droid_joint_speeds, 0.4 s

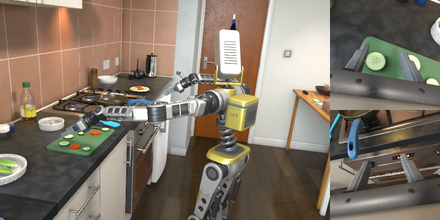R joints 94 49 -87 115 -123 50 48, 540 -86 151, 70 44 -56, 53 -85 0, 60. L joints 100 85 -111 71 -128 33 52, 500 720 73, 65 54 -53, 64 -77 0, 62. Torso joints 484. Base. Camera -720 1426 618, 62 -73 -29, -75 -66 6

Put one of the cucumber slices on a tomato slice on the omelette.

[0.01, 0.00, 0.01, 0.00, 0.01, 0.01, -0.01, 0.45, -0.02, -0.03, -0.01, -0.11, 0.06, -0.03, -0.03, 0.44, -0.004, 0.000, 0.000, 0.000]
